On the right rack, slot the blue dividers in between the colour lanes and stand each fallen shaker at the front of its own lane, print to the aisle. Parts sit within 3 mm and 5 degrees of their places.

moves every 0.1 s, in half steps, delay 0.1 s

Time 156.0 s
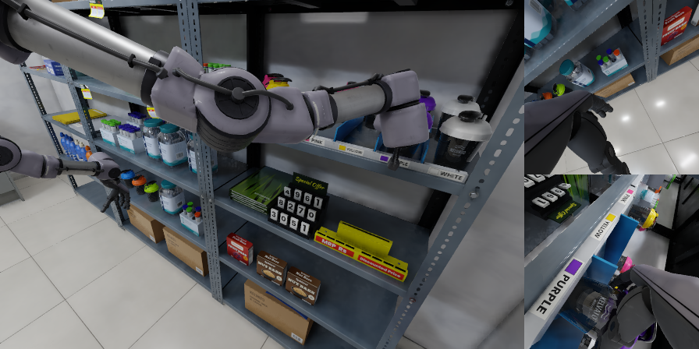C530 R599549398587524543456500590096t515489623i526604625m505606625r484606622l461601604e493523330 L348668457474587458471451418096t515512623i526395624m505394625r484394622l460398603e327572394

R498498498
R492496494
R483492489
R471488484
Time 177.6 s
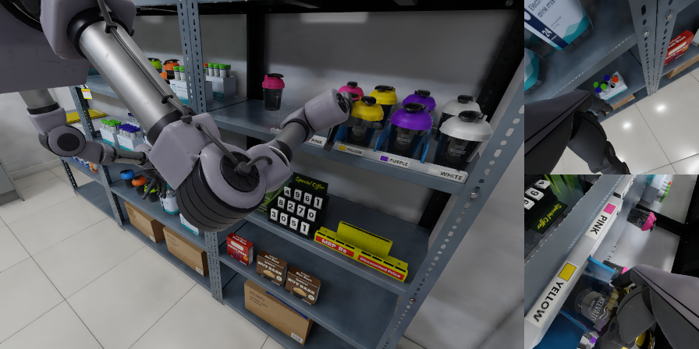C530 R576549414593524527472501596096t514489623i526605625m505607626r484606622l461599605e491543314 L381668480471587460465451420096t515512623i526395624m505394625r484394622l460398603e355572419

hold
hold
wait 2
R496500500
R490498499
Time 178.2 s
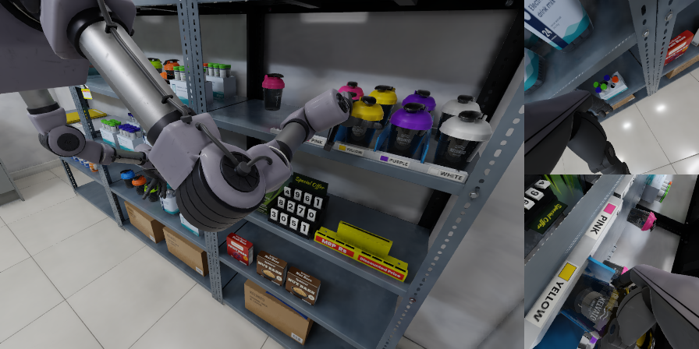C530 R576549414593524527472501596096t515488623i526604625m505606626r484606622l460602603e491543314 L381668480471587460465451420096t515512623i526395624m505394625r484394622l460398603e355572419

R482494493
R469488488
R461484488
R459484488
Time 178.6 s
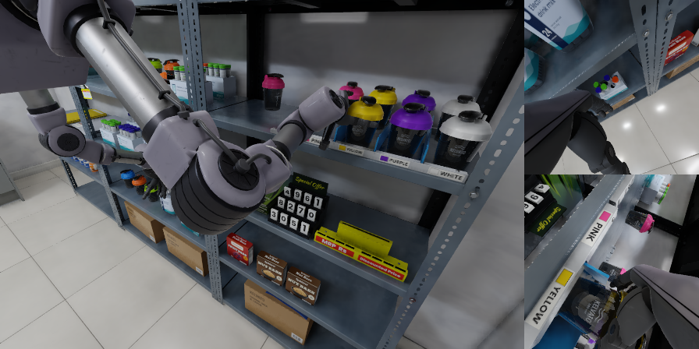C530 R572547413593524527472501596096t515488623i526604625m505606626r484606622l460602603e491540309 L381668480471587460465451420096t515512623i526395624m505394625r484394622l460398603e355572419

R465488490
R478492493
R488496497
R494498500
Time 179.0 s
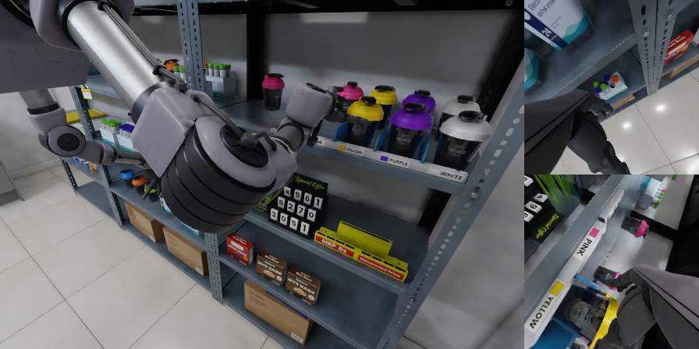C530 R565544411593524527472501596096t515488623i526604625m505606626r484606622l460602603e493531302 L381668480471587460465451420096t515512623i526395624m505394625r484394622l460398603e355572419

R498500500
hold
hold
R500500500
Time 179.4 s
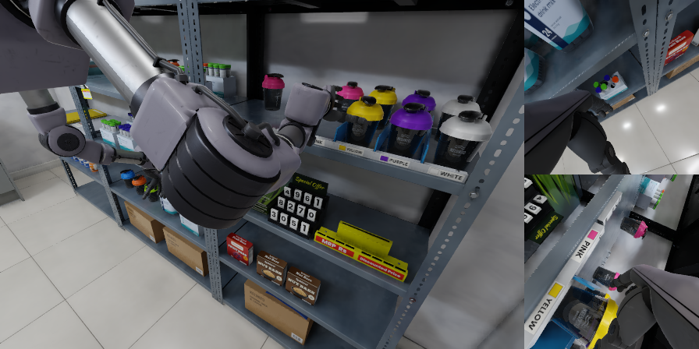C530 R564544411593524527472501596096t515488623i526604625m505606626r484606622l460602603e494529301 L381668480471587460465451420096t515512623i526395624m505394625r484394622l460398603e355572419

hold
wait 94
R502500502500502500500
R506502504500506500500
R510504505502510498500
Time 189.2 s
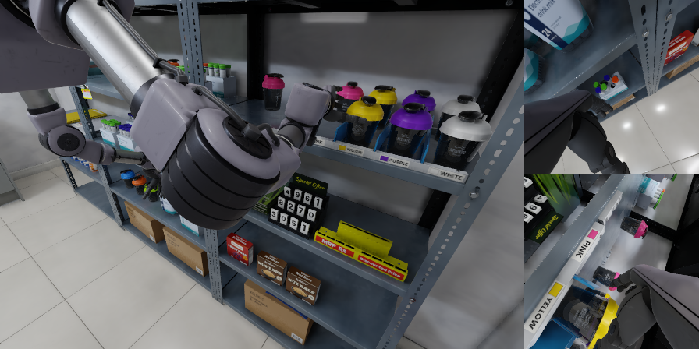C530 R564544411593524527472501596096t515488623i526604625m505606626r484606622l460602603e493531302 L381668480471587460465451420096t515512623i526395624m505394625r484394622l460398603e355572419

R513506509502512498500
R521510515500514500500
R529512516500514500500
R533514512
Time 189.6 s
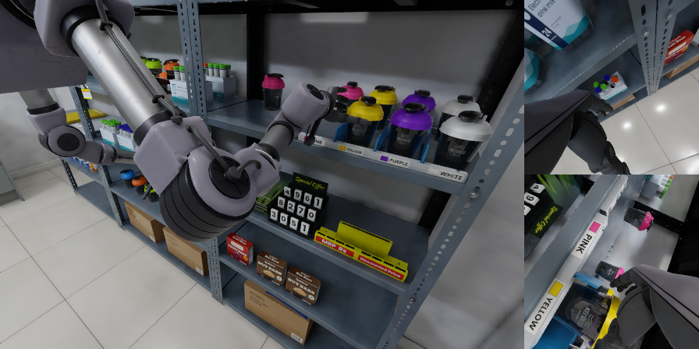C530 R568546412595523519481500598096t515488623i526604625m505606626r484606622l460602603e487545311 L381668480470587460465451420096t515512623i526395624m505394625r484394622l460398603e355572419

R532512506500504498500
R526508504
R516506503
hold
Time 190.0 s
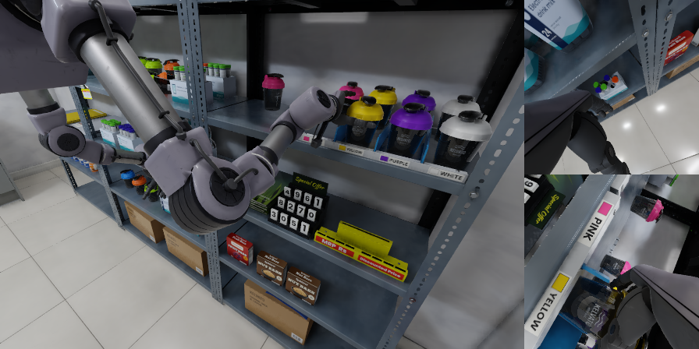C530 R574548414596523515485500599096t515488623i526604625m505606626r484606622l460602603e486551320 L381668480470587460465451420096t515512623i526395624m505394625r484394622l460398603e355572419

hold
R500500500
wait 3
Rt500509502i500497501m500497500r500497500l500498501
Rt500510502i499493501m500493500r501493500l501496502
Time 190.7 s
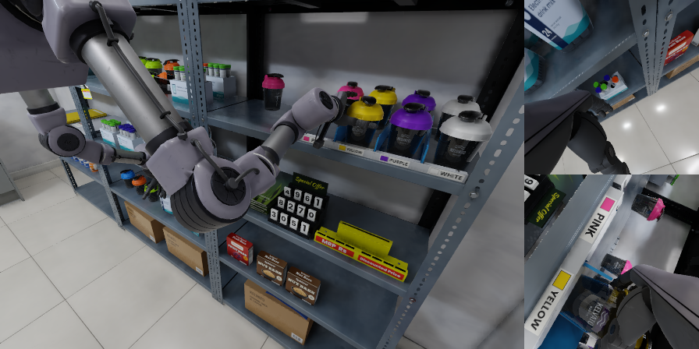C530 R575549414596522515485500599096t515488623i526604625m505606626r484606622l460602603e486551320 L381668480471587460465451420096t515512623i526395624m505394625r484394622l460398603e355572419

Rt500509501i499490500m500490500r501490500l501493503
Rt500505500i499491499m500489500r501490499l501493503
Rt500503500i500499499m500496500r500496500
Rt500499500i500499500m500502500r500501500l501496502
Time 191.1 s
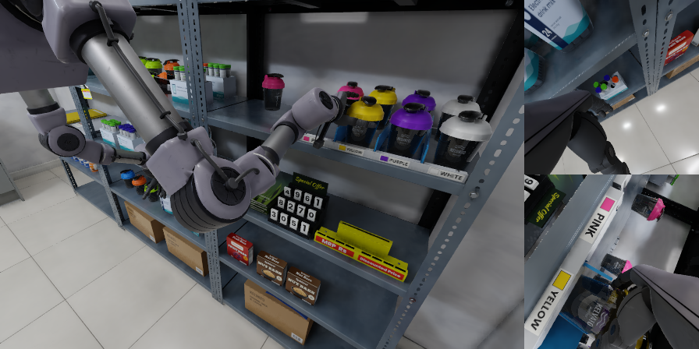C530 R575549414596522515485500599083t515497624i525593626m505598626r485596622l462595606e486551320 L381668480471587460465451420096t515512623i526395624m505394625r484394622l460398603e355572419

Rt501515502i500494501m500498500r500498500l501496502
Rt501529501i499486501m500492500r500497500
Rt502540497i499481500m500488500r500495500
Rt502537497i499481500m500487500r500494501
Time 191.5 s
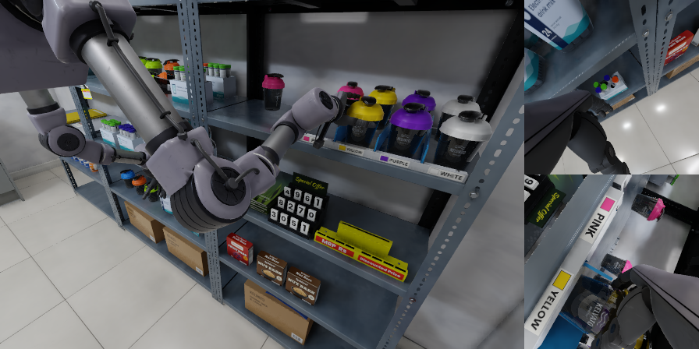C530 R575549414596522515485500599080t515500625i525591626m505598625r485596622l463591609e486551320 L381668480471587460465451420096t515512623i526395624m505394625r484394622l460398603e355572419

Rr500493501l500498501
R500498500500498500500i499480500
R502496500500496500500t501535497
R504498498500494500500
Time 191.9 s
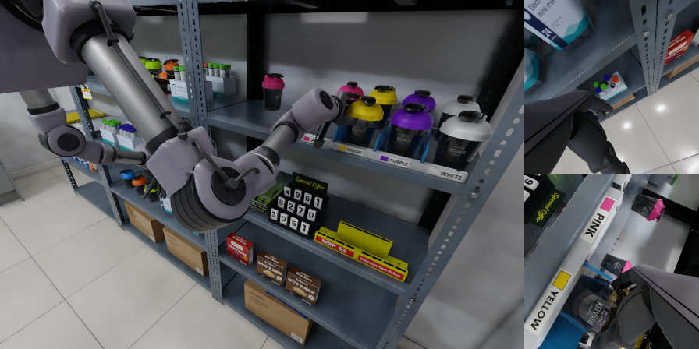C530 R575549414596523515484500599078t515502625i525592626m505598625r485596622l463590609e486551320 L381668480470587460465451420096t515512623i526395624m505394625r484394622l460398603e355572419

hold
R500502498500498500500
R500502500
hold
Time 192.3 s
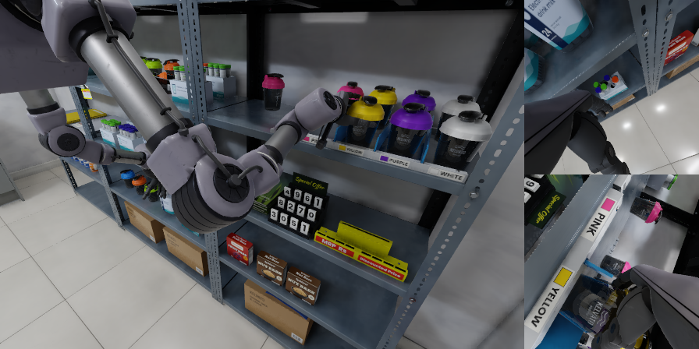C530 R575548414596523518481500598078t515502625i525591626m505598626r485596622l463590609e487549318 L381668480471587460465451420096t515512623i526395624m505394625r484394622l460398603e355572419

R500502500
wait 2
Rt501527499i499485500m500490500r500495500l500499500
Rt500509500i500495500m500497500r500498500
Rt500499500i500501500m500501500r500501500l500501500
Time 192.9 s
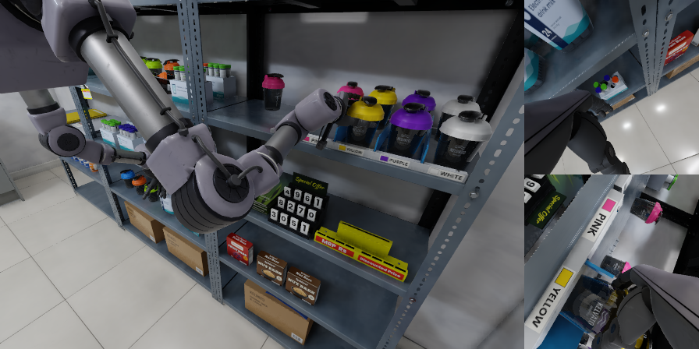C530 R576549414596523518481500598078t515501625i525591626m505598626r485596622l463590608e487549318 L381668480471587460465451420096t515512623i526395624m505394625r484394622l460398603e355572419

Rl500499501
Ri500501500m500501500r500501500l500499500
Rt500500501i500501500m500501500r500501500l500501500
Rt500498500i500503500m500503500r500503500l499505498
Rt501494499i501509500m500506500r499507500l499506497
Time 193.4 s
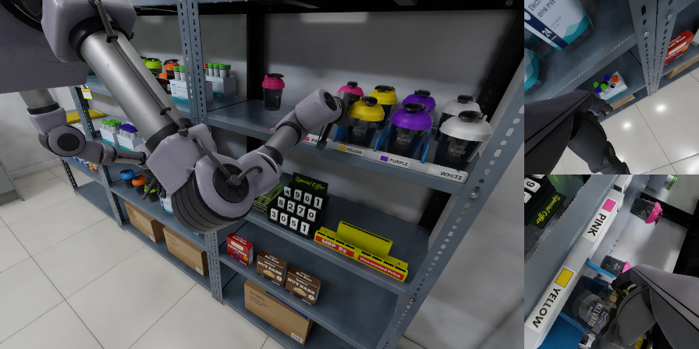C530 R576549414596523518481500598083t514498625i525593626m505600625r485598622l463589609e487549318 L381668480471587460465451420096t515512623i526395624m505394625r484394622l460398603e355572419

Rt501490498m500506500r499507500l498510495
Ri501506499r499506500l498508497
Rt500495499i500504499
Rr500501500l499505497
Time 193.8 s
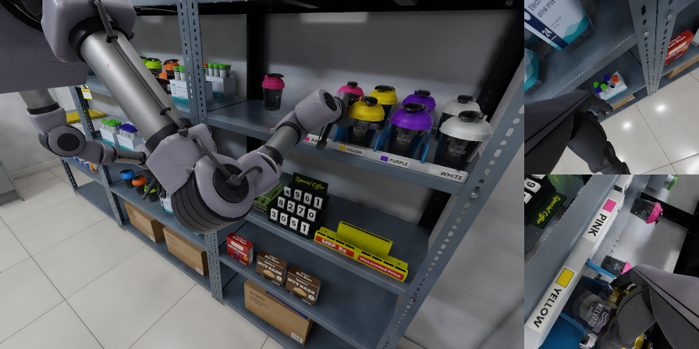C530 R576549414596523518481500598096t515489623i526602625m505606626r484606622l461597606e487549318 L381668480471587460465451420096t515512623i526395624m505394625r484394622l460398603e355572419

Rl499503498
Rl500501499
Rl500501500
R494498498
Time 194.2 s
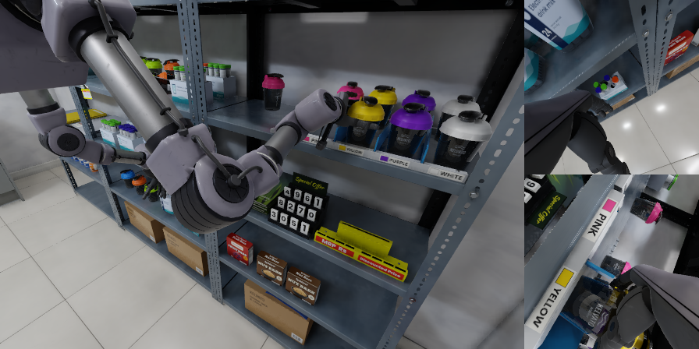C530 R576549414596523518481500598096t515488623i526604625m505606626r484607622l460601603e487549318 L381668480471587460465451420096t515512623i526395624m505394625r484394622l460398603e355572419

R486494497
R474490496
R462488494
R457486490
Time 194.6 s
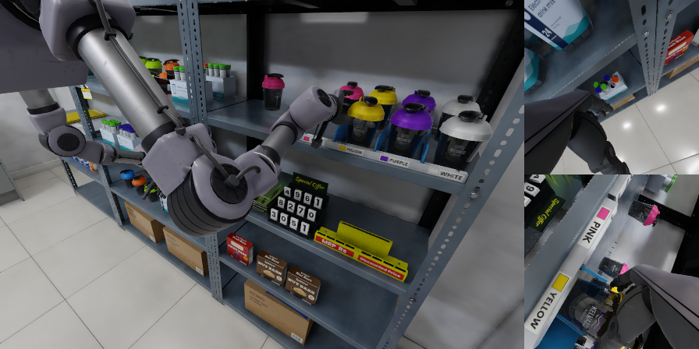C530 R571547413596523518481500598096t515488623i526604625m505606626r484607622l460602603e487548316 L381668480471587460465451420096t515512623i526395624m505394625r484394622l460398603e355572419

R459486490
R472490494
R484496499
R492498498
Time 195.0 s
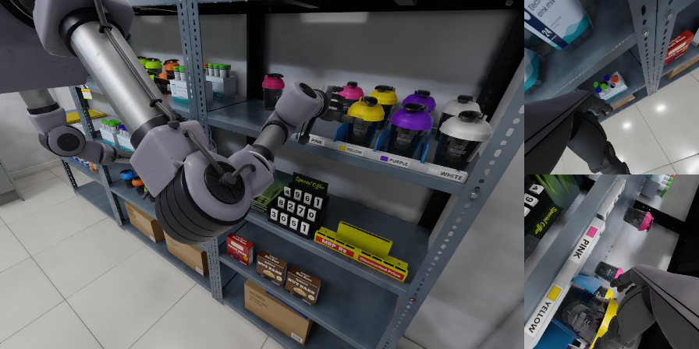C530 R564545412596523518481500598096t515488623i526604625m505606626r484607622l460602603e486544309 L381668480471587460465451420096t515512623i526395624m505394625r484394622l460398603e355572419

R496500498
hold
hold
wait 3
R490496497
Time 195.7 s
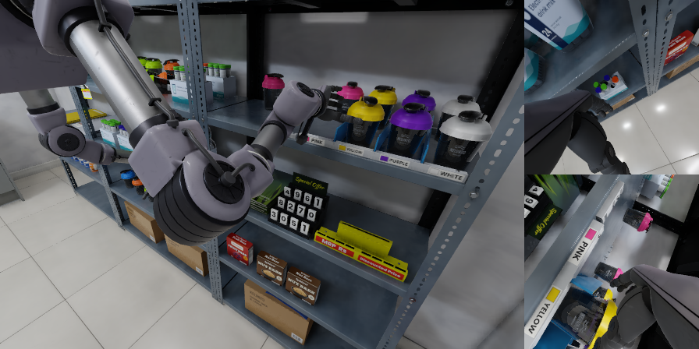C530 R563545412596523518481500598096t515488623i526604625m505606626r484607622l460602603e486544308 L381668480471587460465451420096t515512623i526395624m505394625r484394622l460398603e355572419

R480492497
R468490508506498508500
R459490524515496515500
R453490547523492525500
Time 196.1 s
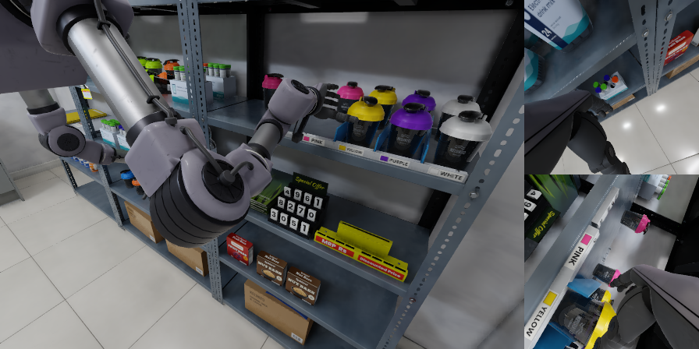C530 R559543412595524519481498598096t515488623i526604625m505606626r484607622l460602603e486543307 L381668480471587460465451420096t515512623i526395624m505394625r484394622l460398603e355572419

R450490569528488530500
R449492587522480529500
R450496595513474521500
R454498595505470514500
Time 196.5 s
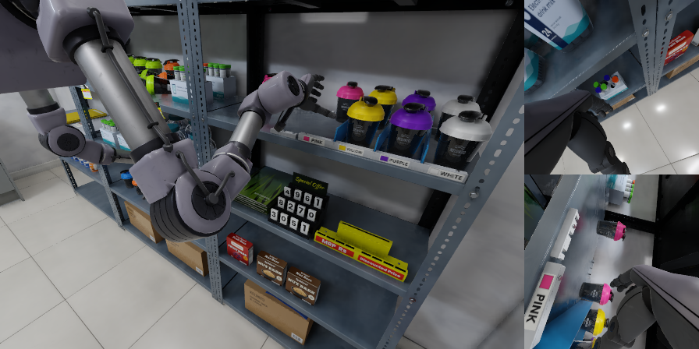C530 R548542426586538533474477594096t515488623i526604625m505606626r484607622l460602603e478557322 L381668480470587460465451420096t515512623i526395624m505394625r484394622l460398603e355572419

R455498595500466506500
R457500593496462496500
R457502595493458490500
R457504595493454486500
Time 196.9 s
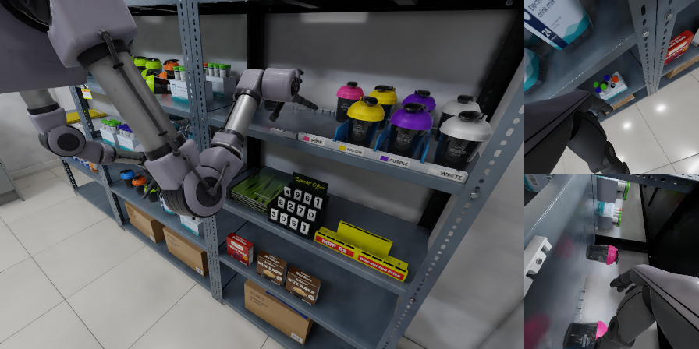C530 R537542448574541553453474585096t515488623i526604625m505606626r484607622l460602603e473565345 L381668480470587460465451420096t515512623i526395624m505394625r484394622l460398603e355572419

R459504591493452484500
R461504588497452480500
R461504588501452478500
R461506588503452480500
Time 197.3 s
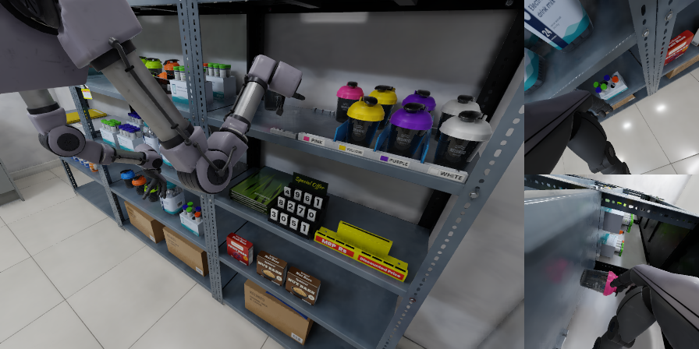C530 R527542470556535575424485563096t515488623i526604625m505606626r484607622l460602603e475563364 L381668480470587460465451420096t515512623i526395624m505394625r484394622l460398603e355572419

R463506588507452480500
R467506578509456481500
R470506564511464485500
R480504541508476492500
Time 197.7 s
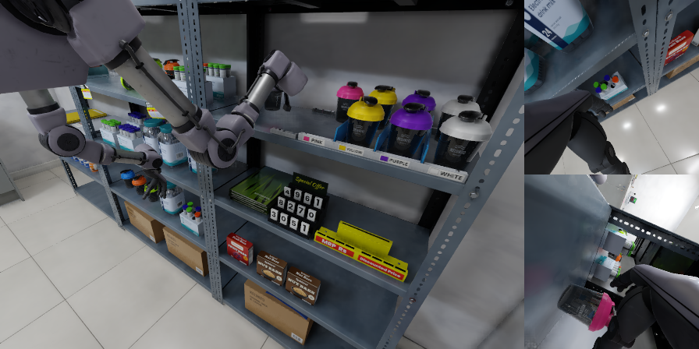C530 R517542490531523592405497532096t515488623i526604625m505606626r484607622l460602603e477557381 L381668480470587460465451420096t515512623i526395624m505394625r484394622l460398603e355572419

R489504523504486496500
R497502512
R498502506500498500500
R500502502500498500500
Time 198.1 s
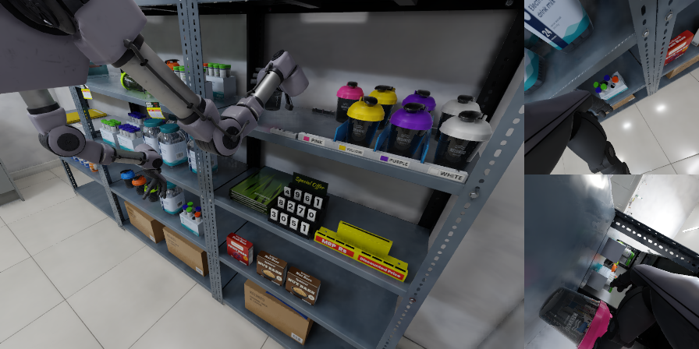C530 R513542496520518596402500520096t515488623i526604625m505606626r484607622l460602603e478553387 L381668480470587460465451420096t515512623i526395624m505394625r484394622l460398603e355572419

hold
hold
R500500500
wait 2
R500502506
R503506514
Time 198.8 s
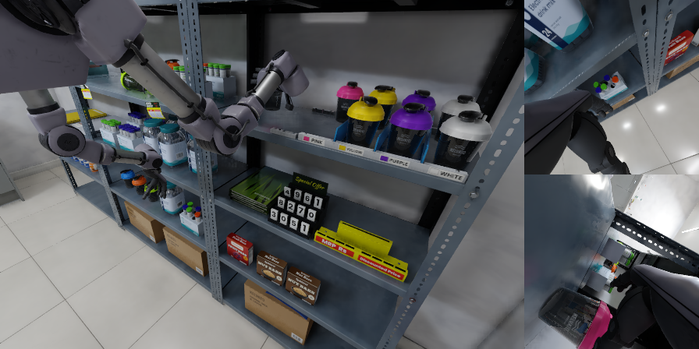C530 R513542497519518597402500519096t515488623i526604625m505606626r484607622l460602603e479553387 L381668480471587460465451420096t515512623i526395624m505394625r484394622l460398603e355572419

R506510526502502500500
R506514538502504498500
R509518544
R511518545500502500500
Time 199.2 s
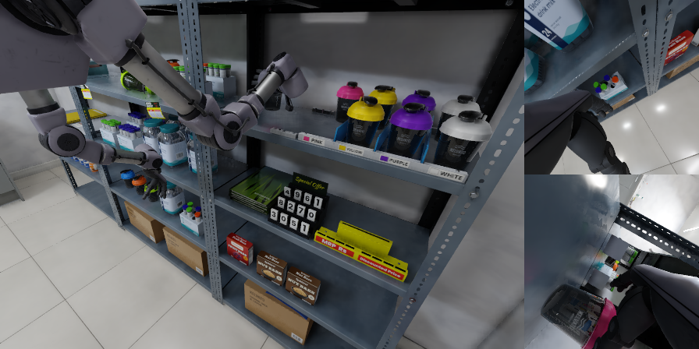C530 R514544502520517597402500520096t515488623i526604625m505606626r484607622l460602603e478550392 L381668480470587460465451420096t515512623i526395624m505394625r484394622l460398603e355572419

R509516544
R506514536
R506510528
R505506518
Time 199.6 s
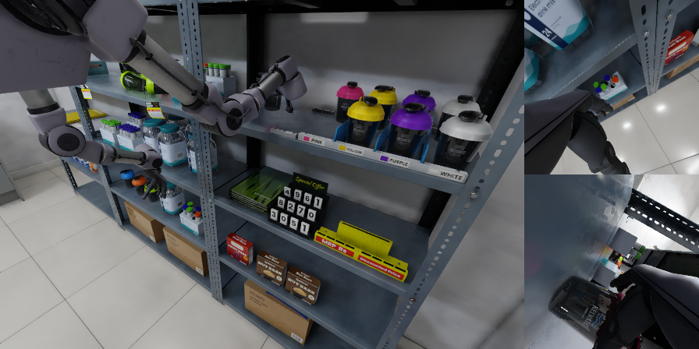C530 R516548512521516596402500521096t515488623i526604625m505606626r484607622l460602603e479544399 L381668480470587460465451420096t515512623i526395624m505394625r484394622l460398603e355572419

hold
hold
R500500500
hold
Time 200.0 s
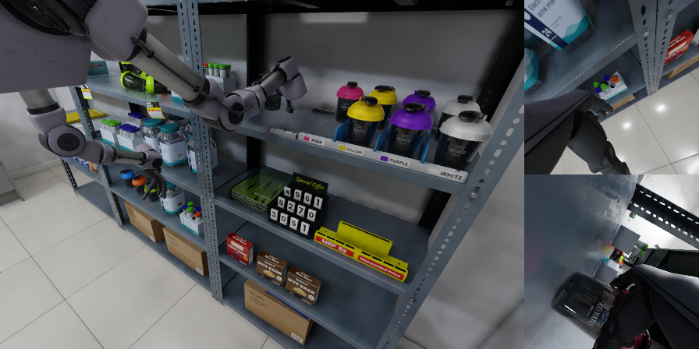C530 R517549514521517596402500521096t515488623i526604625m505606626r484607622l460602603e480542401 L381668480471587460465451420096t515512623i526395624m505394625r484394622l460398603e355572419

Rt500502501i500498501m500498500r500498500l500499501
Rt500505502i499494501m500495500r501494500l501496502
Rt500508502i499491501m500492500r501491500l501494503
Rt500510501i499490500m500490500r501490500l501493503
Rt500505500i500497499m500490500r500495500l501494503
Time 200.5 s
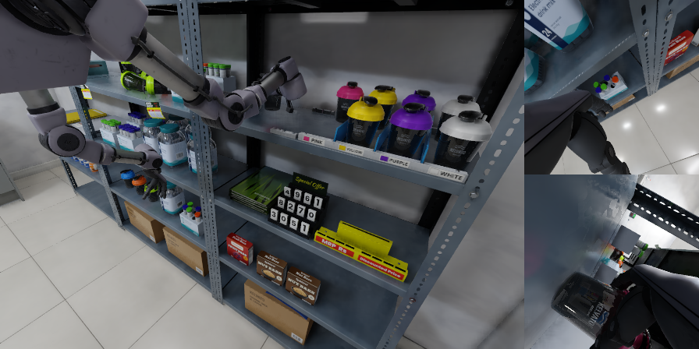C530 R517548514521517596402500521089t515494625i525596626m505600625r485599622l461597606e480542401 L381668480471587460465451420096t515512623i526395624m505394625r484394622l460398603e355572419

Rt500501500i500498500m500500499r500495500l500498501
Rt500503501i500501500m500500499r500496500l500499501
Rt500516502i500494501m500498500l501497501
Rt501529501i499487501m500492501r500496500
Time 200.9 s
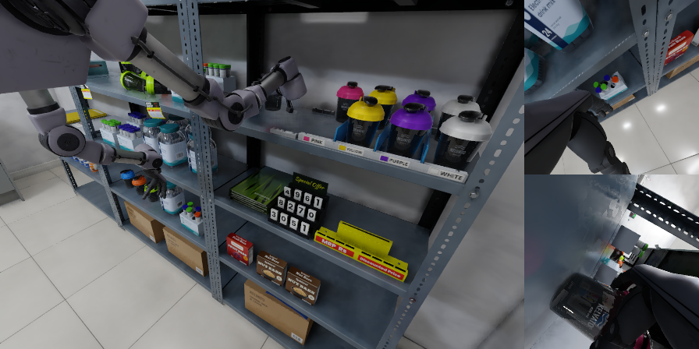C530 R517549514521517596402500521085t515496625i525593626m505598625r485594622l462594607e480542401 L381668480471587460465451420096t515512623i526395624m505394625r484394622l460398603e355572419

Rt501537499i499482501m500489501r500494500
Ri499484500m500487500r501493501
R500492500t501534498i499483500m500486500r501492501
R500482500
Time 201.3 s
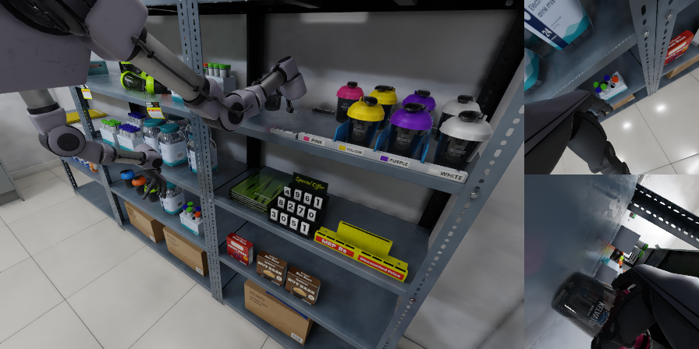C530 R517548514521517596402500521079t515501625i524591626m505598625r485595622l463591608e480542401 L381668480471587460465451420096t515512623i526395624m505394625r484394622l460398603e355572419

R502466498500502500500r500493500
R504460494498504500500
R511466479496508498500
R520478461494514498500
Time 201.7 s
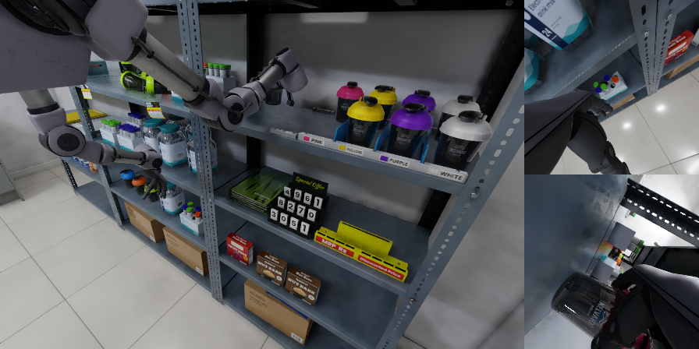C530 R517541513523518596403501523078t515501625i524591626m505598625r485595621l463591608e479542401 L381668480471587460465451420096t515512623i526395624m505394625r484394622l460398603e355572419

R530482434492524498500
R537484418490534499500
R543488405490542501500
R544490399494546502500
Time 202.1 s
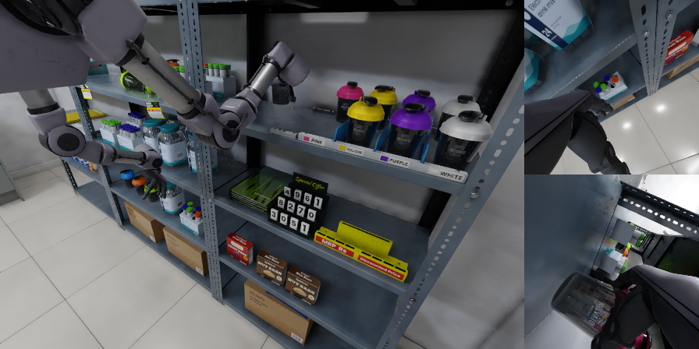C530 R525538497543524587410504543078t515501625i524591626m505598625r485595621l463591608e477550392 L381668480471587460465451420096t515512623i526395624m505394625r484394622l460398603e355572419

R544494397498548504500
R544496395500550504500
R544498395502552504500
R542500395506550504500
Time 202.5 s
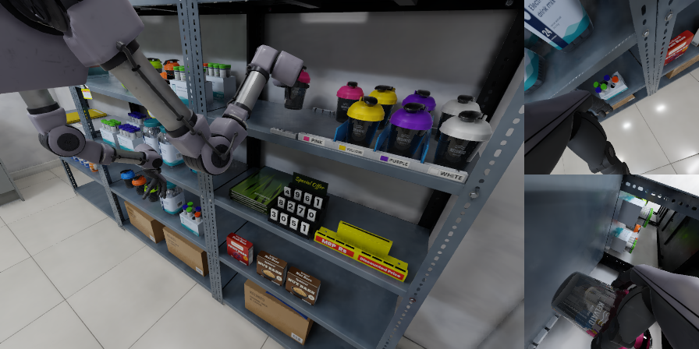C530 R536537473570527566431502572078t515501625i524591626m505598625r485595621l463591608e473560376 L381668480471587460465451420096t515512623i526395624m505394625r484394622l460398603e355572419

R542500393508548502500
R540502395506546498500
R540506397506544494500
R538510400504540492500r501492501
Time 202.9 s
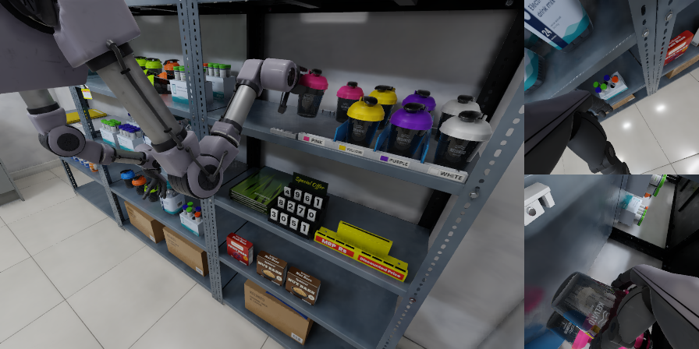C530 R545536449588525539460498592078t515501625i524591626m505598625r485595621l463591608e469566360 L381668480471587460465451420096t515512623i526395624m505394625r484394622l460398603e355572419

R533512414501532488500
R524516436497524488500
R516524461498514492500
R509530479498508494500
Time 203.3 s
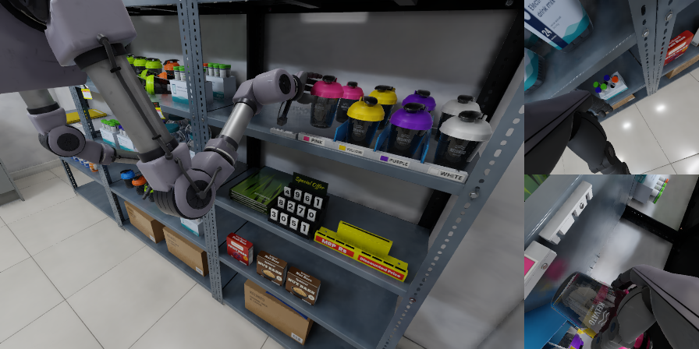C530 R552539432596518520480499598078t515501625i524591626m505598625r485595622l463591608e468567345 L381668480471587460465451420096t515512623i526395624m505394625r484394622l460398603e355572419

R504528492
R500522500
R502514500
R502508500
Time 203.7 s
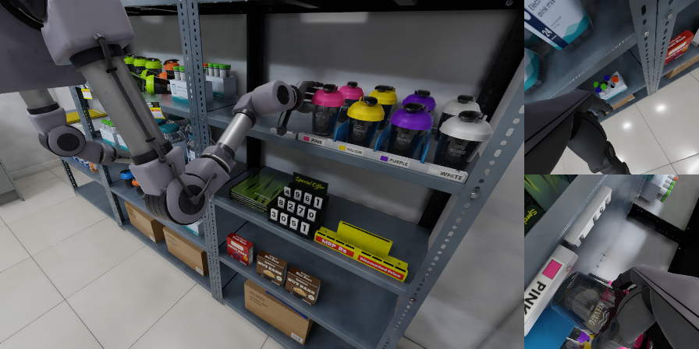C530 R552544430597517518482500598078t515501625i524591626m505598625r485595622l463591608e465568341 L381668480471587460465451420096t515512623i526395624m505394625r484394622l460398603e355572419

R500504500
hold
hold
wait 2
R500504500
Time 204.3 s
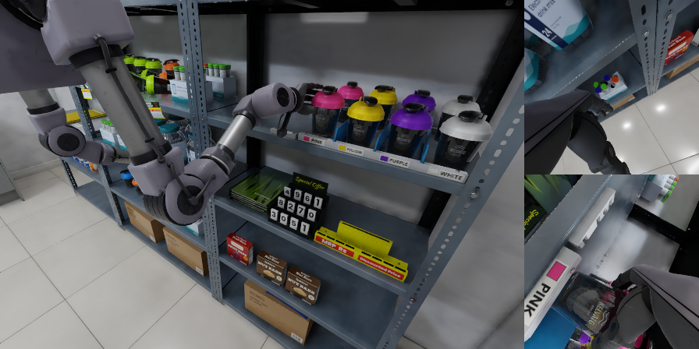C530 R552545430597517518482500598078t515501625i524591626m505598625r485595622l463591608e465568341 L381668480471587460465451420096t515512623i526395624m505394625r484394622l460398603e355572419

R502508502500498500500
R502512502500496498500
R502514500
R500514498498498500500
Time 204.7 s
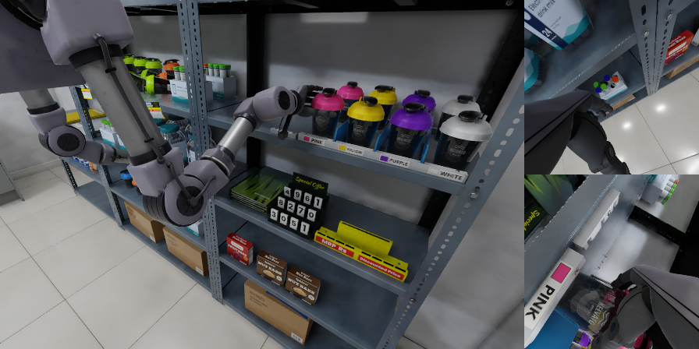C530 R553547430597516519480500598078t515501625i524591626m505598625r485595622l463591608e465568340 L381668480471587460465451420096t515512623i526395624m505394625r484394622l460398603e355572419

R500510500
hold
R500502500500500500500
hold
hold
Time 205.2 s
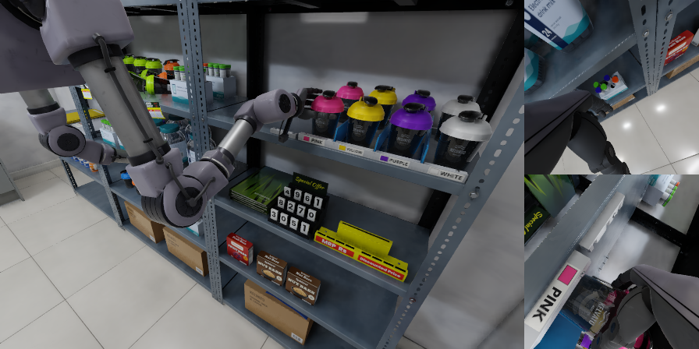C530 R553549430597516520480501598078t515501625i524591626m505598625r485595622l463591608e464568340 L381668480471587460465451420096t515512623i526395624m505394625r484394622l460398603e355572419

Rt501517501i500491500m500493500r500496500
Rt501500500i500499500m500499500r500499500
Rt500499500i500501500m500501500r500501500l500501500
hold
Rt499501500i500501500m500501500r500502500l500501500
R500502500t500500501i500501500m500501500r500502500l500501499
Rt500496500i500505500m500505500r500505500l499504498
Rt500491498i501508500m500507500r499510500l498507497
